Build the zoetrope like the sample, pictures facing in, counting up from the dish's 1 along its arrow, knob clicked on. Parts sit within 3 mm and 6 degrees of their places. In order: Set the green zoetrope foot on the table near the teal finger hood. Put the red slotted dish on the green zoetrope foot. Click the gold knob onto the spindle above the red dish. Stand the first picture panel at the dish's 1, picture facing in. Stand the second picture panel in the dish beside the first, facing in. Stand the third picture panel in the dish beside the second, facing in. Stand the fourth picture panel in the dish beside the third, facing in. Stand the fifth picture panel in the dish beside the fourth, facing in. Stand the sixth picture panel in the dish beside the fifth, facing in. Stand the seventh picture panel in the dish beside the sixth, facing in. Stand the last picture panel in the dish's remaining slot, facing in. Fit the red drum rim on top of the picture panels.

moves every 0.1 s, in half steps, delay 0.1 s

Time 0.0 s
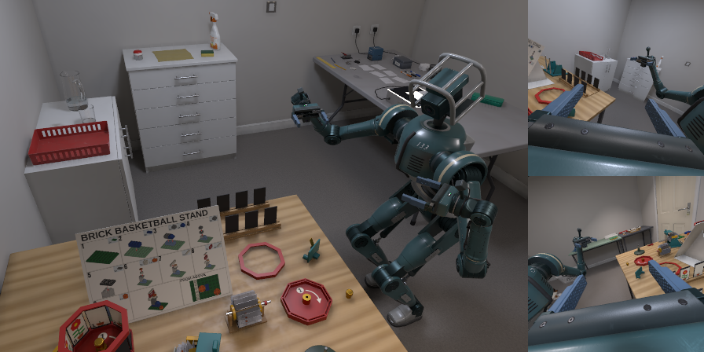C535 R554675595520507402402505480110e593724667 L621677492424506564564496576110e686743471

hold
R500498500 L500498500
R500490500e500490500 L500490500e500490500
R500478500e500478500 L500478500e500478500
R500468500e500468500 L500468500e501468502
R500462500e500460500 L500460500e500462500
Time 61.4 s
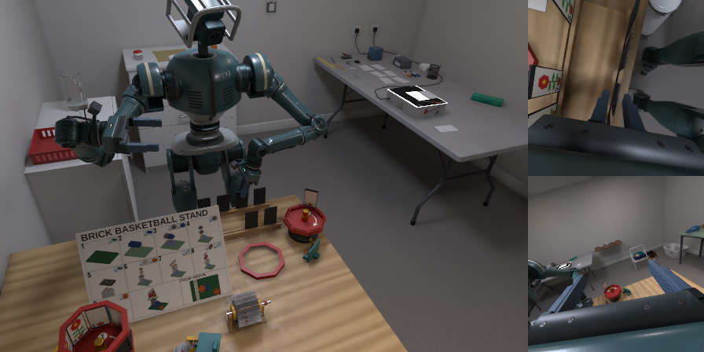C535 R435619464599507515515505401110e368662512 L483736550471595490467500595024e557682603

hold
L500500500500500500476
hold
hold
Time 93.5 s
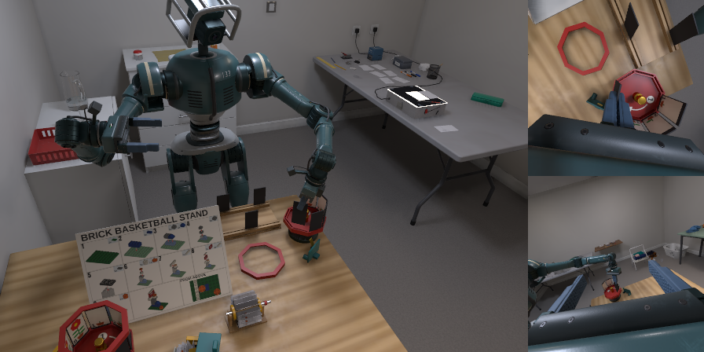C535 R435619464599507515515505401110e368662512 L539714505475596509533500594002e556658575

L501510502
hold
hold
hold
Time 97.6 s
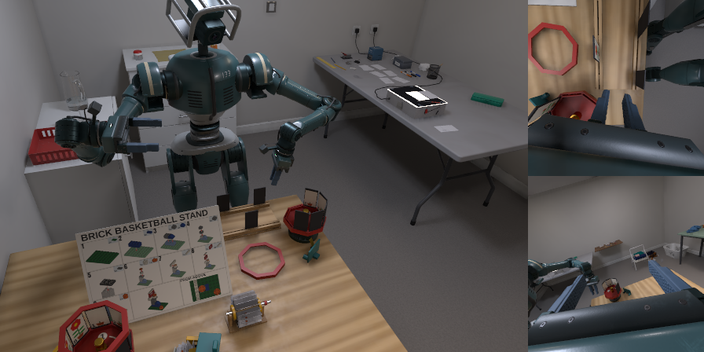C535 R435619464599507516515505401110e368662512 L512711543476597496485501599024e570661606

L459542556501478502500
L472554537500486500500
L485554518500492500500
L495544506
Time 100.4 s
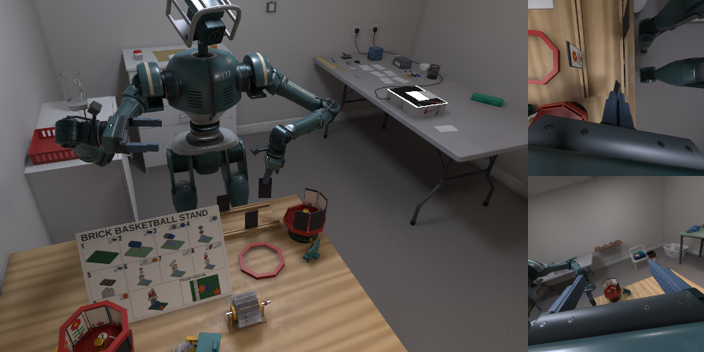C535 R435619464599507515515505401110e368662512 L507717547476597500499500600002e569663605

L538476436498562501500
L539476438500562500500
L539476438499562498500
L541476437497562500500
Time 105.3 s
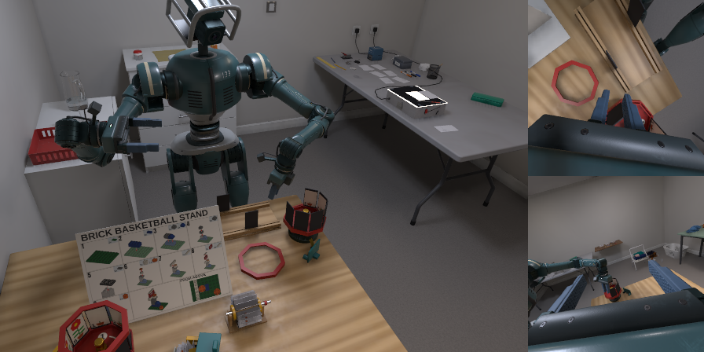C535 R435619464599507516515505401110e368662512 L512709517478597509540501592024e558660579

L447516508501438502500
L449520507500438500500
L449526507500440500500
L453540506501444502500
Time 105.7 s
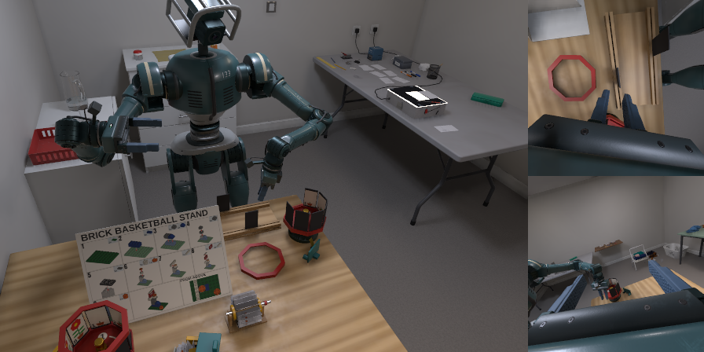C535 R435619464599507516515505401110e368662512 L499714519476597497491501600024e557666581

L462552505501452502500
L475556503503470500500
L488550501500486500500
L497532500
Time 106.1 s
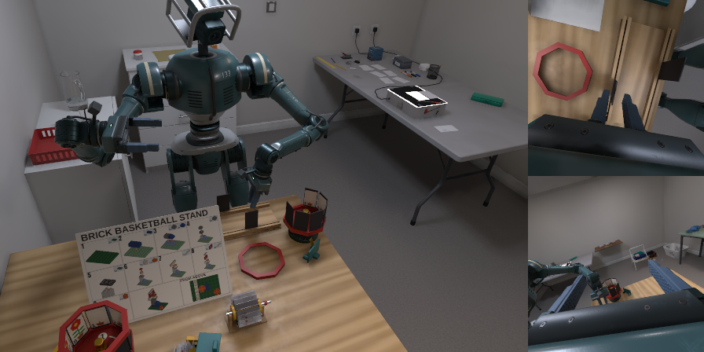C535 R435619464599507515515505401110e368662512 L493725520477597492468500595024e554672582

hold
L501500502
hold
L500504500
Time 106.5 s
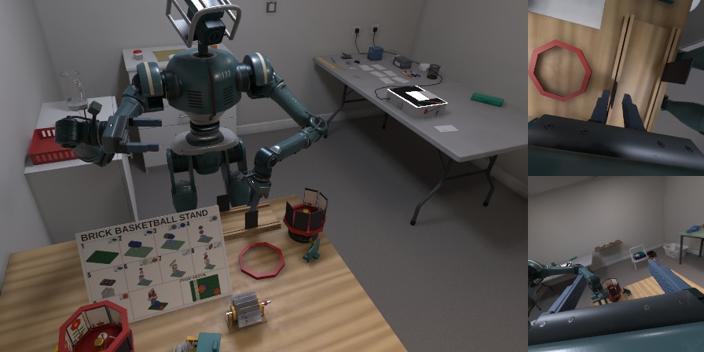C535 R435619464599507515515505401110e368662512 L493726520477597492467501594024e554673583

L502520499
L502538499
L502544499501498502500
L502540499
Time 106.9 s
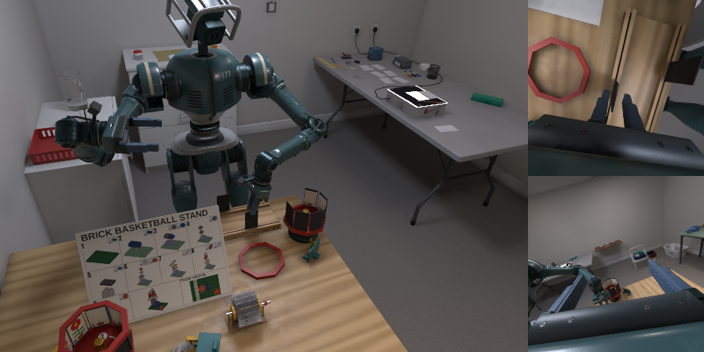C535 R435619464599507515515505401110e368662512 L494733520477597492467500594024e553675584

L502526499
hold
L500500500
L500498500500500500476
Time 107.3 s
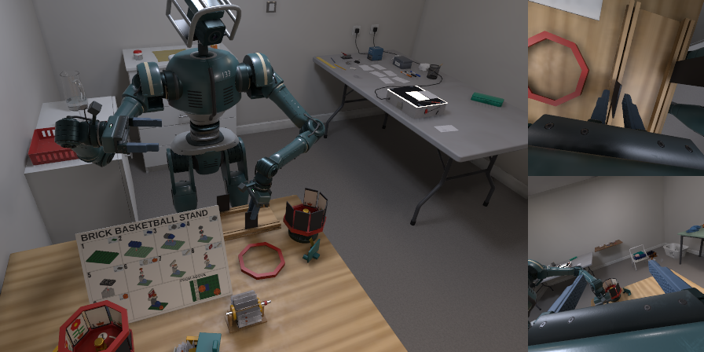C535 R435619464599507515515505401110e368662512 L494736520477597492467500594024e552676584

hold
hold
L500500500
hold
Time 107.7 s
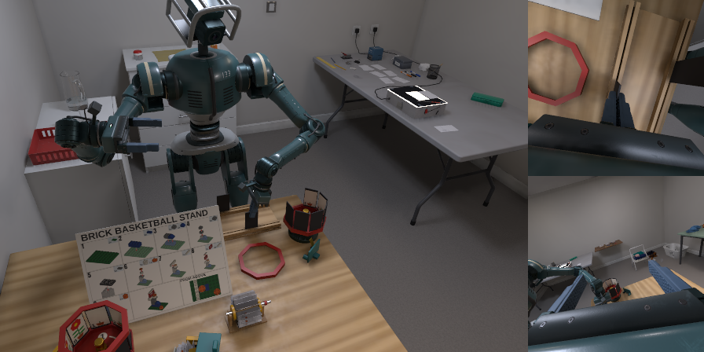C535 R435619464599507515515505401110e368662512 L494736520477597492467500594002e552676584

hold
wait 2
L500472500
L503442500500504500500
L511424505499522498500
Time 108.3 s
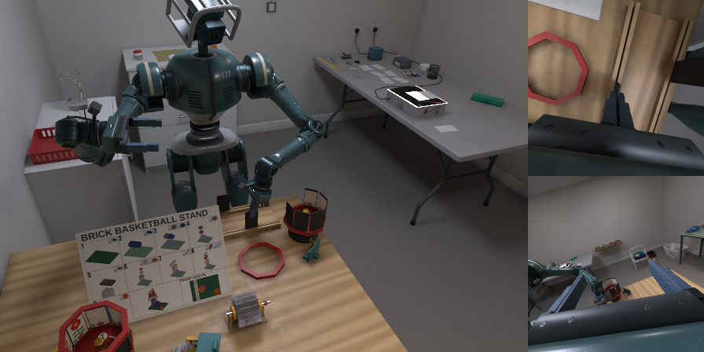C535 R435619464599507515515505401110e368662512 L494734520477597492467500594002e553675584

L520426508499540498500
L526442509500554500500
L530462511500560500500
L530476511500562500500
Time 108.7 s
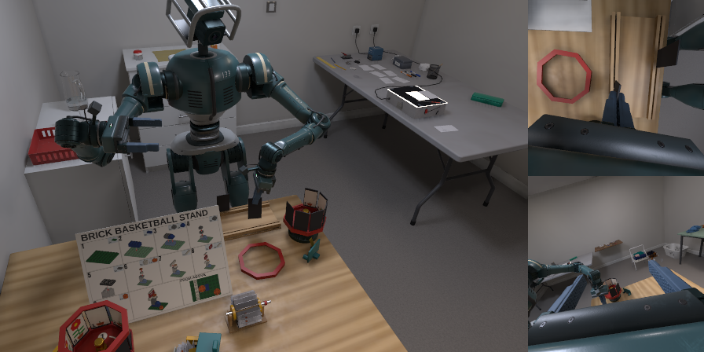C535 R435619464599507515515505401110e368662512 L498719521476597497492501600002e557668582

L531482510500562500500
L531484510500562500500
L531484510500564500500
L532484511500564500500
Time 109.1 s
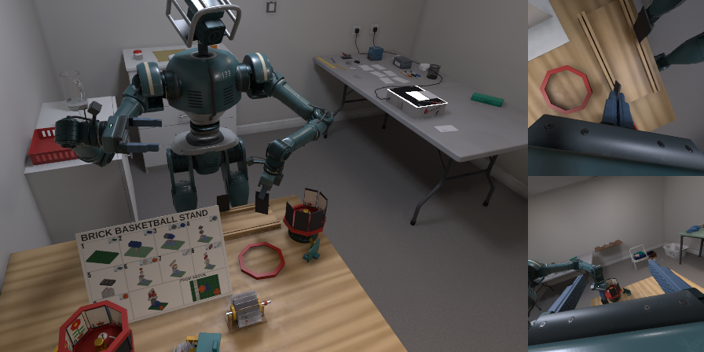C535 R435619464599507515515505401110e368662512 L504715523477597509536500593002e559663581

L532486511500562500500
L533486509499562498500
L533484509499564498500
L535484507500564500500
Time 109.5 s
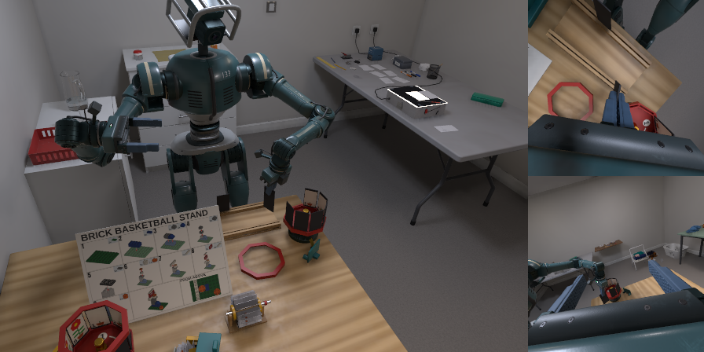C535 R435619464599507515515505401110e368662512 L512711525484597519578500563002e559658579

L535484507500562500500
L535484507500562500500
L535486507500562500500
L535488507500562500500e508470497
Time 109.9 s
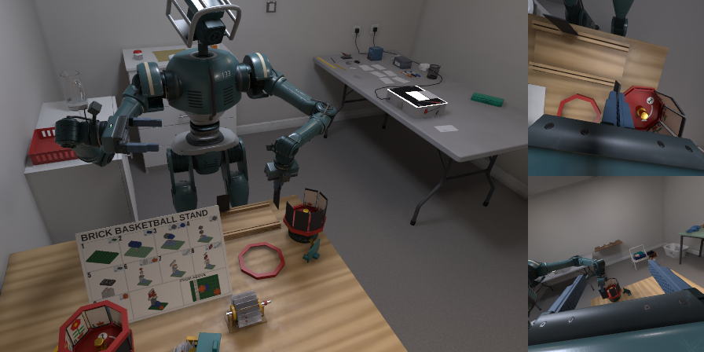C535 R435619464599507515515505401110e368662512 L518708527493597524596500527002e560655579

L535496507500562500500e509468499
L535512505500560500500e507484503
L534530503500554500500e504506509
L524544500500534500500e500514507
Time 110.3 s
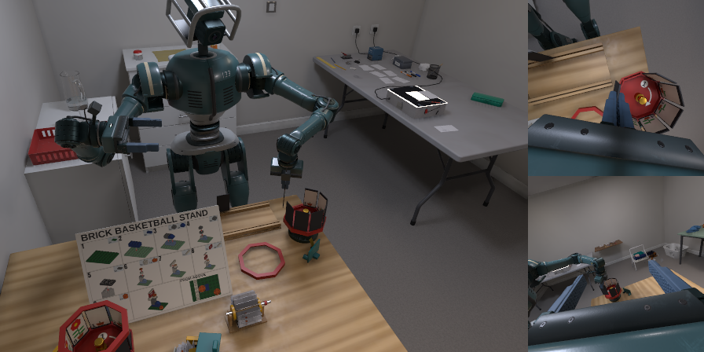C535 R435619464599507515515505401110e368662512 L526707528504597525598500482002e562650579

L513548498500516500500
L506530498
L502510499
hold
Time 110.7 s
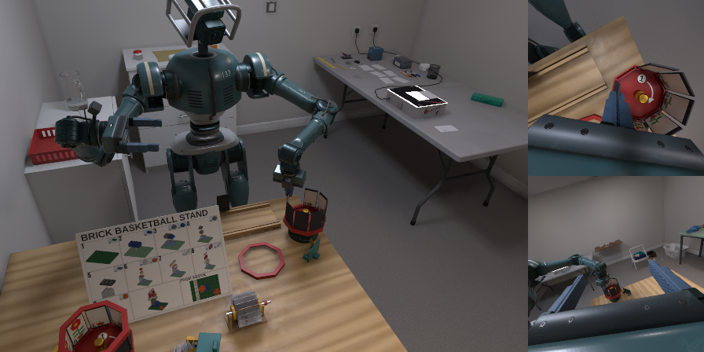C535 R435619463599507515515505401110e368662512 L530715528508597525594500466002e562653580

L498500501
hold
L499504498500498500500
L499510498498496501500
L499512498
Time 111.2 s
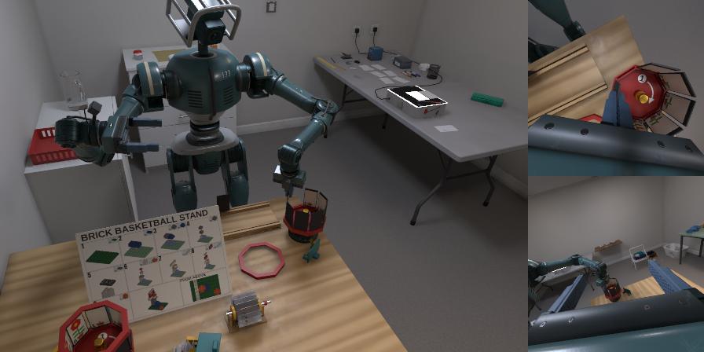C535 R435619464599507515515505401110e368662512 L530717528508597524595501467002e561654580

L500510500
L500510500
L500512500
L499512498
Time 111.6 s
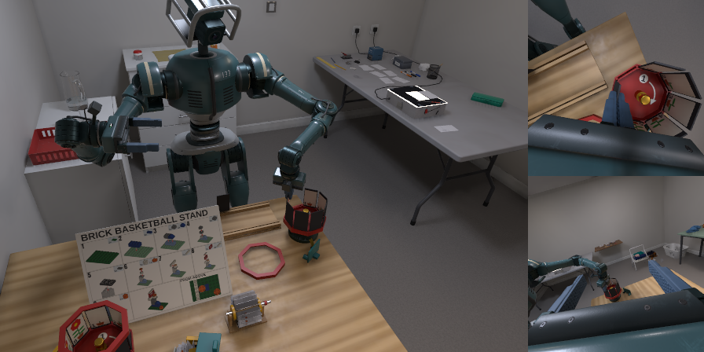C535 R435619464599507515515505401110e368662512 L530719528508597524595500468002e561655580

L500514500
L500512500
L500510500
hold
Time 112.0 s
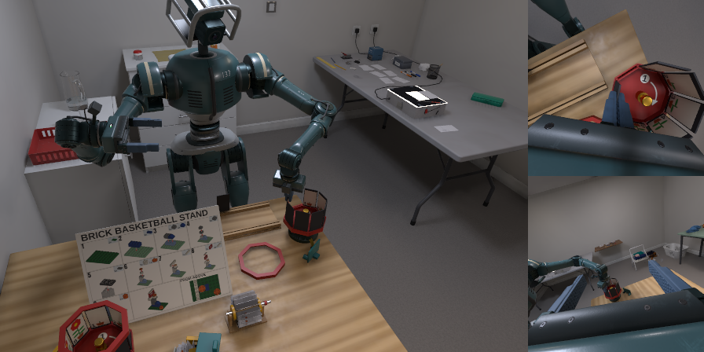C535 R435619464599507515515505401110e368662512 L530721528508597524595501468002e561655580

L500502500
hold
hold
hold
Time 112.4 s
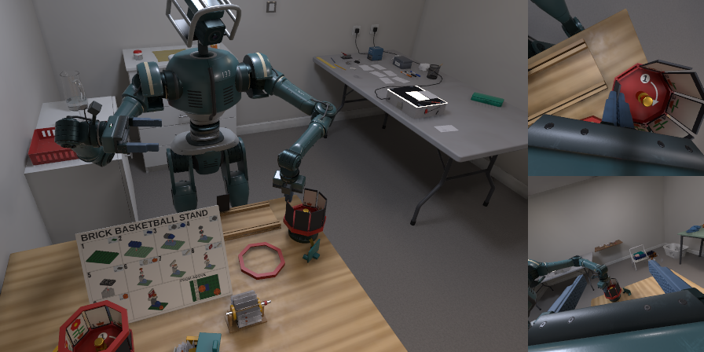C535 R435619464599507515515505401110e368662512 L530721528508597524595500468002e561656580

hold
L500500500500500500522
hold
hold
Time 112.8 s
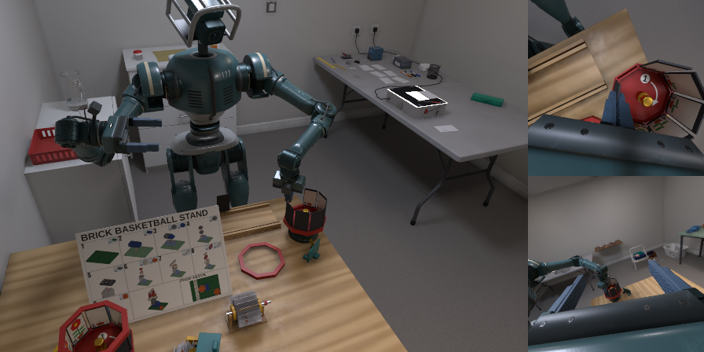C535 R435619464599507515515505401110e368662512 L530721528508597524595500468007e561656580

hold
hold
hold
L500498500
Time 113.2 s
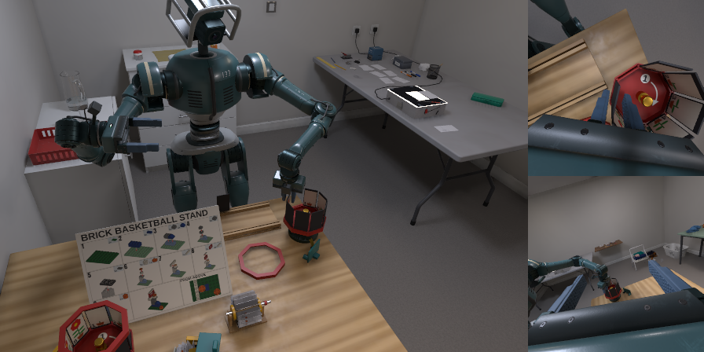C535 R435619464599507515515505401110e368662512 L530721528508597524595500468024e561656580

L500476500
L498448501
L485428503500508500500
L465424510500516500500e502456486
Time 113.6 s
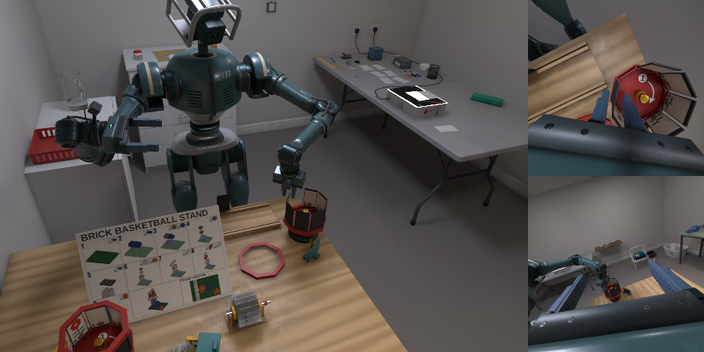C535 R435619464599507515515505401110e368662512 L528712528508597524594501466024e562652580

L437452518500526500500e493462476
L414486524500534500500
L402510527500540500500
L399516527500542500500e461498452
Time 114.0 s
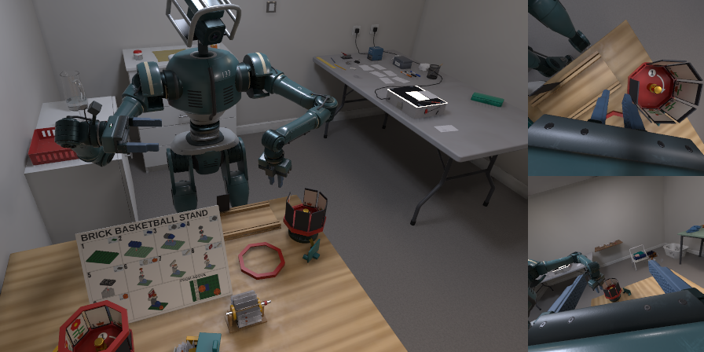C535 R435619464599507515515505401110e368662512 L512707532514597521583500445024e558648574

L400518529500542500500e456492448
L401516526500540500500
L401518526500540503500
L399518527500540503500
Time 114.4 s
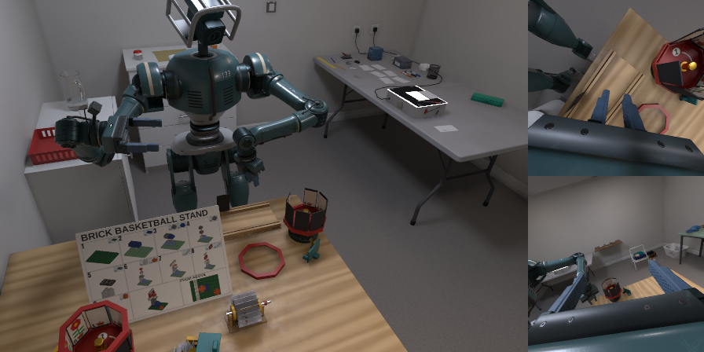C535 R435619464599507516515505401110e368662512 L491710538519597516563500422024e547649563

L399518527498540501500
L401522526498540501500e418498450
L419536520501532502500e428496460
L443550513501522502500
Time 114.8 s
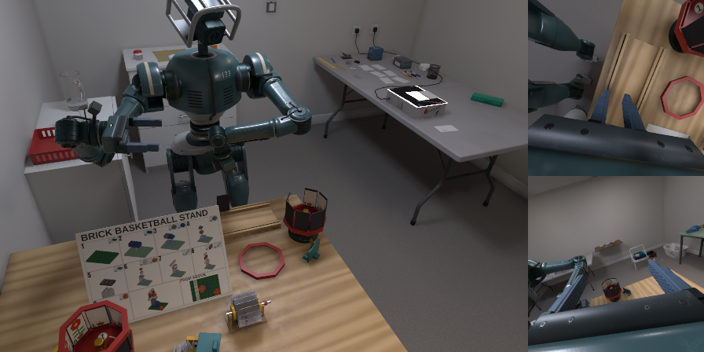C535 R434619464599507515515505401110e368662512 L470716543523597509539500408024e531650553

L467558509501512502500
L485552503498506501500
L496532501
L500512500
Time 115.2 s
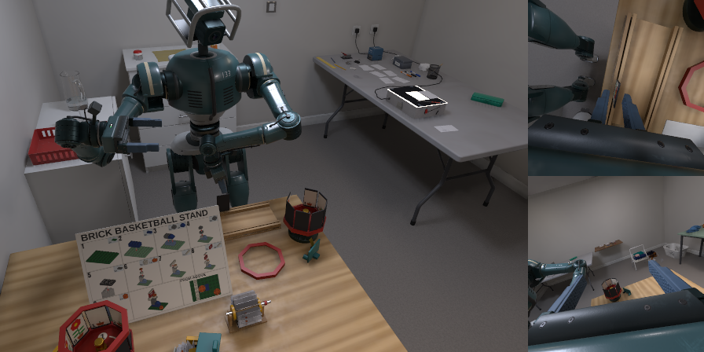C535 R435619464599507515515505401110e368662512 L466726544523597508533500406024e526654552

hold
hold
L501516494
L501534492503498500500
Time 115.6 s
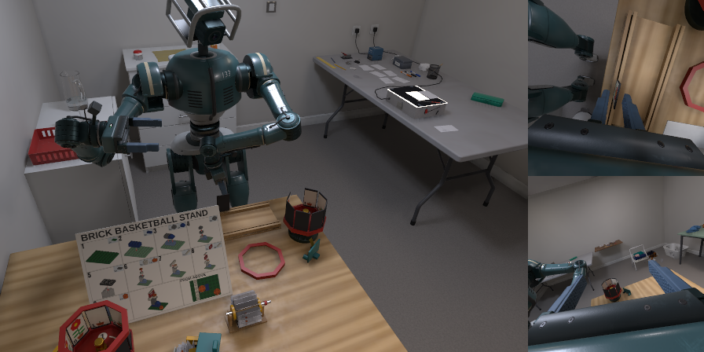C535 R435619464599507515515505401110e368662512 L466727544523597507533499406024e526655552

L501542494
L499538498500500500500
L500524500
hold
